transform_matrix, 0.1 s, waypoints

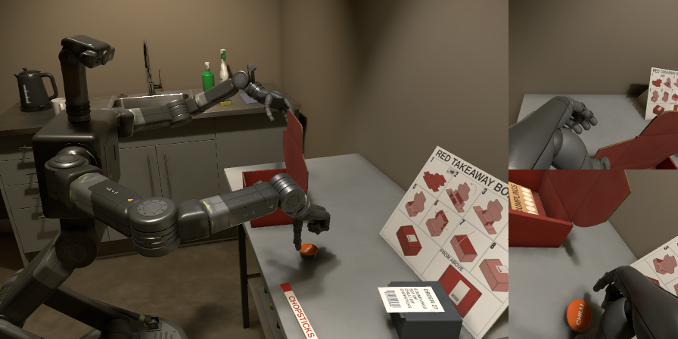R 633 -277 909, 5 4 -100, 77 64 7, 49, tips 15 3 124, 15 91 126, 7 44 74, -10 40 66, -21 39 60. L 655 222 1098, 5 -79 -62, -100 -7 1, 51, tips 15 -14 124, 21 -80 126, 4 -80 125, -13 -80 121, -27 -83 110. Base. Camera 382 -1201 1530, 11 91 -40, 99 -13 -3
right matrix: -0.639 0.767 0.053 0.633 0.769 0.638 0.042 -0.277 -0.002 0.068 -0.998 0.909; gripper: 0.049; thumb: 0.015 0.003 0.124; index: 0.015 0.091 0.126; middle: 0.007 0.044 0.074; ring: -0.010 0.040 0.066; little: -0.021 0.039 0.060
left matrix: 0.047 -0.998 0.049 0.655 -0.614 -0.068 -0.787 0.222 0.788 0.007 -0.616 1.098; gripper: 0.051; thumb: 0.015 -0.014 0.124; index: 0.021 -0.080 0.126; middle: 0.004 -0.080 0.125; ring: -0.013 -0.080 0.121; little: -0.027 -0.083 0.110
base: 0.000 0.000 0.000

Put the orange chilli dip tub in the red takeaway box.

right matrix: -0.647 0.761 0.056 0.633 0.763 0.645 0.046 -0.279 -0.001 0.072 -0.997 0.885; index: 0.015 0.090 0.126; little: -0.022 0.040 0.059
left matrix: 0.045 -0.998 0.054 0.655 -0.616 -0.070 -0.784 0.222 0.786 0.002 -0.618 1.098; thumb: 0.015 -0.014 0.125; index: 0.021 -0.079 0.126; middle: 0.004 -0.082 0.125; ring: -0.013 -0.081 0.121
